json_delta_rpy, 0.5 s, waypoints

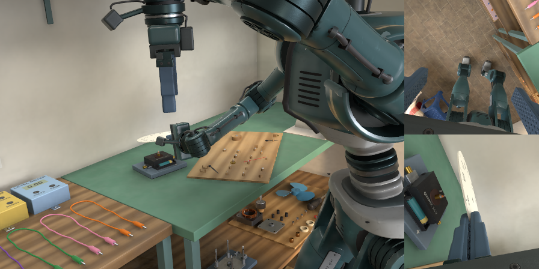R 439 -452 130, 42 -88 -20, 8 -18 98, 1. L 392 141 410, 0 0 -100, 0 -100 0, 110. Base. Camera 352 837 571, -1 -95 -32, -100 3 -5

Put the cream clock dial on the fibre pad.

{"right": {"position": {"x": 10.1, "y": 8.1, "z": -42.9}, "rotation": {"roll": -1.3, "pitch": -0.3, "yaw": 2.6}}, "left": {"position": {"x": -0.3, "y": -0.2, "z": 0.2}}}
